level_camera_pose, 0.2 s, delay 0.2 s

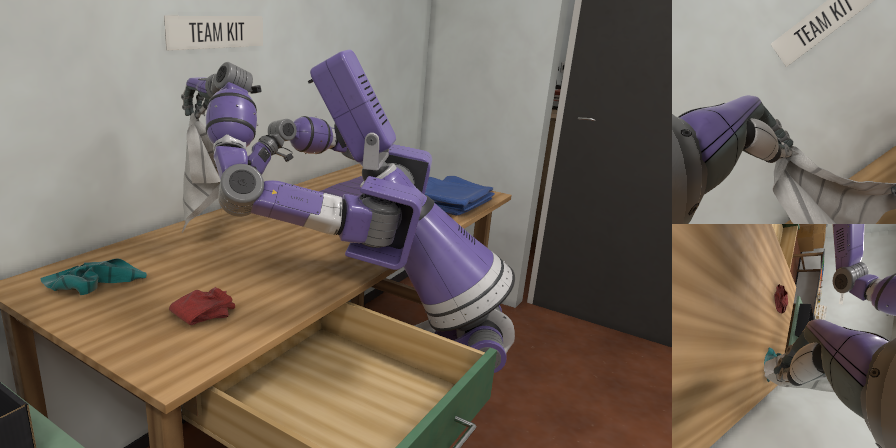R -285 502 1673, -79 61 -7, 14 7 -99, 0, tips 12 40 125, 21 45 124, 3 50 126, -13 47 122. L -364 275 1574, -40 83 39, 57 56 -60, 0, tips 13 -40 125, 21 -53 127, 3 -52 126, -13 -47 122. Base. Camera 1491, 1 35 94, 100 -3 0
R429625668421561493514507401000t500500500i500500500m500500500r500500500 L409569644460583539557556440000t500500500i500500500m500500500r500500500 B500500500

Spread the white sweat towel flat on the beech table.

R432620675439579496519510402000t507536481i497483491m502487493 L404575638474586543545551426000t506464482i497524489m502511494
